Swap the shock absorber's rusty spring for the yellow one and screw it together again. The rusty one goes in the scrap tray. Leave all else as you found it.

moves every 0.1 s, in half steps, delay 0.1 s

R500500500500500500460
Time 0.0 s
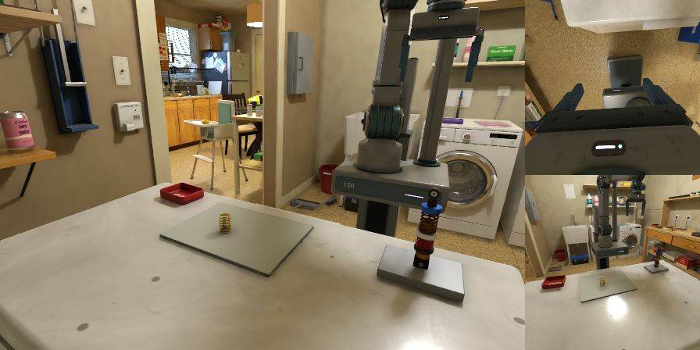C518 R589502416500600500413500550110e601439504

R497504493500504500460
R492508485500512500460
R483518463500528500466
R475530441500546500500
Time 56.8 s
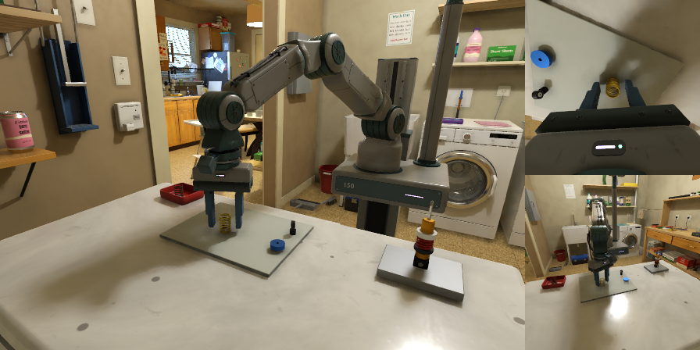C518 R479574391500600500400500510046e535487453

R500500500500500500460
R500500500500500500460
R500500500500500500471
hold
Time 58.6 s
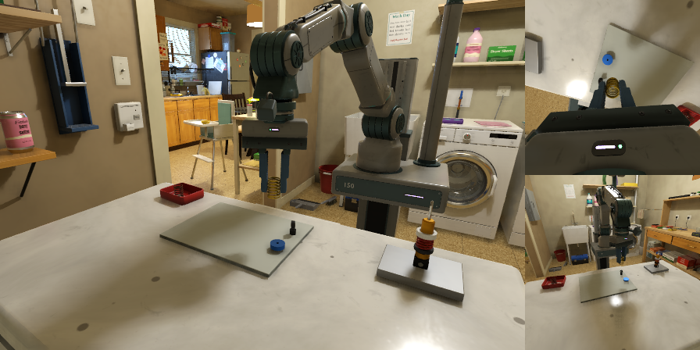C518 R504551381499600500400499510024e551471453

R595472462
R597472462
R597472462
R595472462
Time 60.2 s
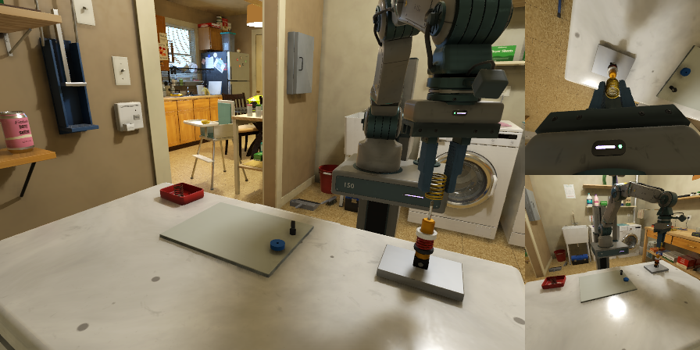C518 R565541358500600500400500510024e577466443

R498508500
R498520500
R498534500
R500540500
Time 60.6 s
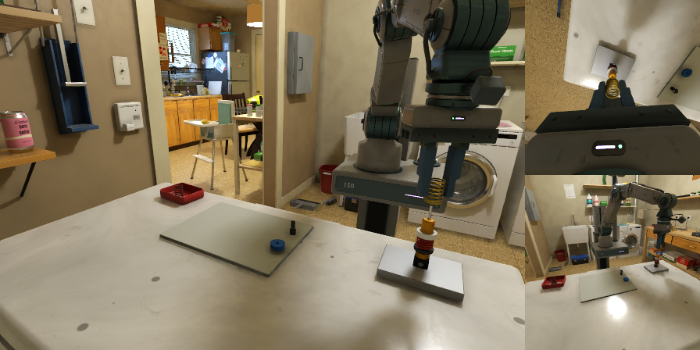C518 R564544358500600500400500510024e577466443

R500536500
R500530500
R500526500
R500528500
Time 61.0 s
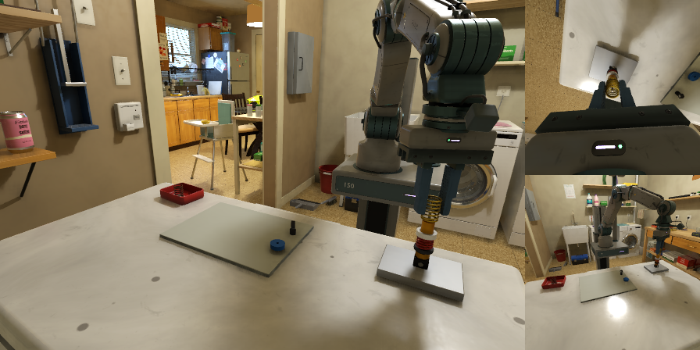C518 R564551358500600500400500510024e577467442

R500524500
R500518502
hold
R500502500
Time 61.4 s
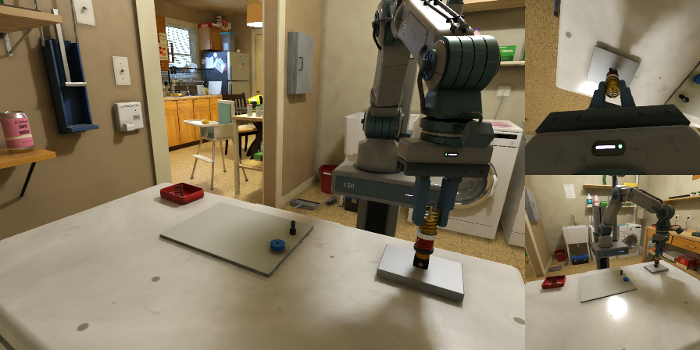C518 R564556358500600500400500510024e576469441

hold
hold
R500500500500500500522
hold
hold
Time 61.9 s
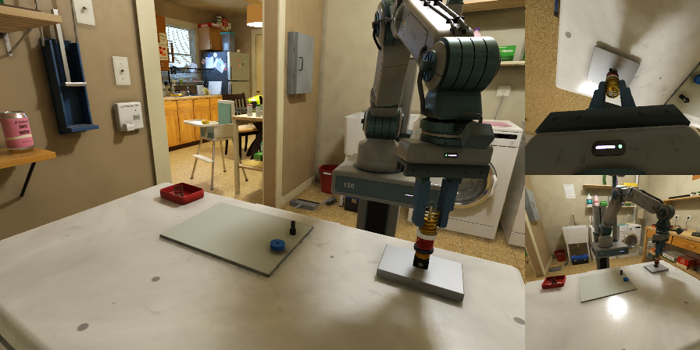C518 R564556358500600500400500510035e576469440

hold
R500498500
R500486500
R500470500
R500450500
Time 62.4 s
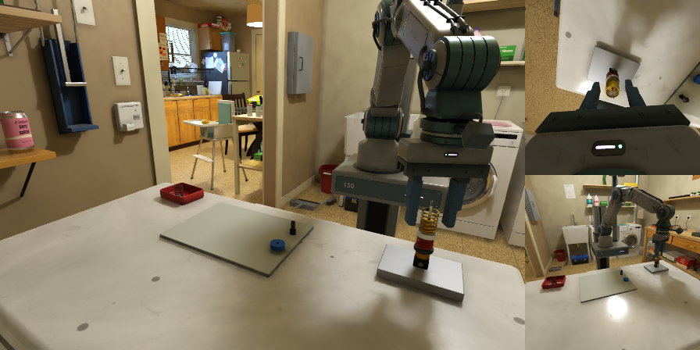C518 R564555358500600500400500510046e576469441

R498436502
R487440506
R468456509500500500503
R439478517
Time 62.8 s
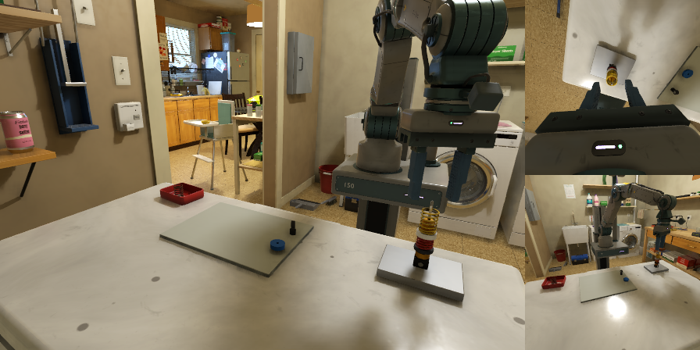C518 R563544358500600499400500510046e577466443

R415494523e459504514
R400510529
R396524532
R396534531
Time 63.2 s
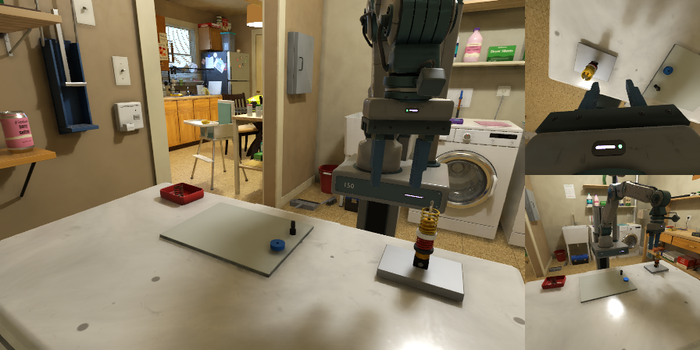C518 R548542362500600500400500510049e570466446

R396540531
R396542531
R398544531
R403550527500500500500
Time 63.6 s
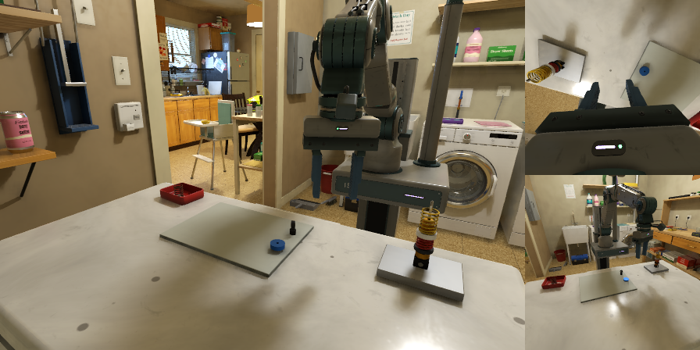C518 R526549368500600500400500510049e560470447

R411560525
R434570520
R459574514
R483560505
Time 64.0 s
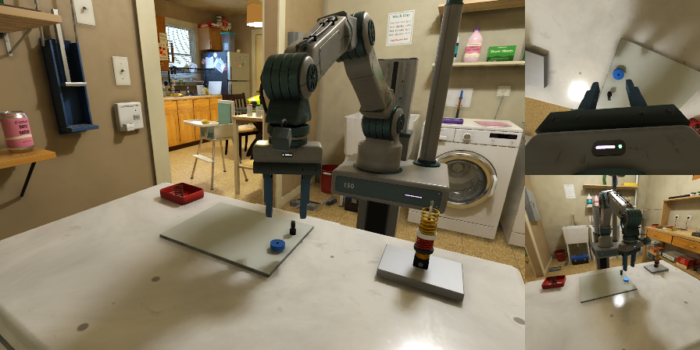C518 R508561373500600500400500510049e550478447

R494542501
R500520500
hold
hold
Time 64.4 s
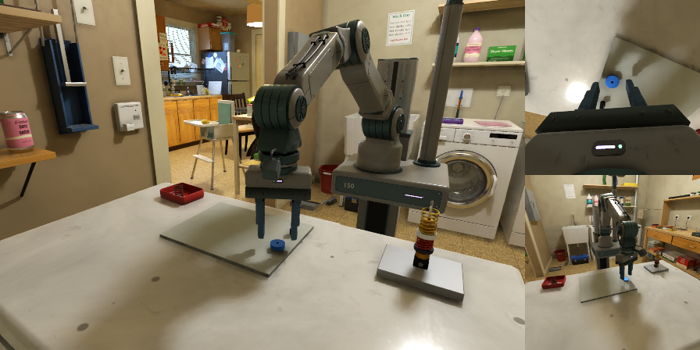C518 R506571374500600500400500510049e548482445

hold
R500510500
R500520500
R500526500
R500524500
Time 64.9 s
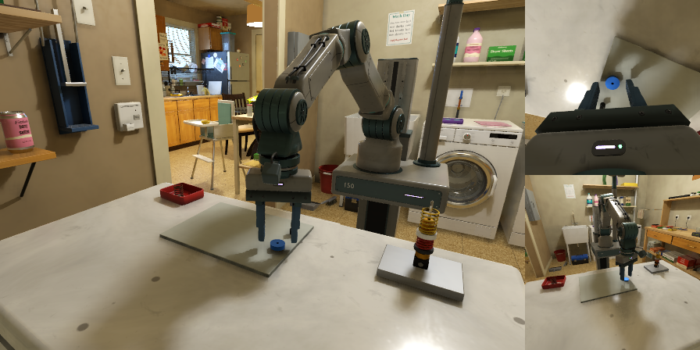C518 R506573374500600500400500510049e548482445

R500516500
hold
hold
R500498500500500500460
